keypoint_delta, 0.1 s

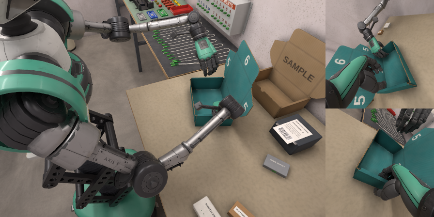R 199 663 483, -1 100 -7, 15 7 99, 22, tips 15 28 125, 21 66 126, 4 65 125, -13 65 121, -28 68 109. L 170 550 685, 23 97 -5, -20 10 98, 32, tips 15 -24 125, 21 -70 126, 4 -71 125, -13 -71 121, -27 -73 109. Base. Camera 693, -3 76 65, 100 4 0

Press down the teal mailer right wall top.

R500500500501500504500500496t500500500i500500500m500500500r500500500l500500500 L515523509479498522482510532t500500500i500500500m500500500l500500500 B500500500
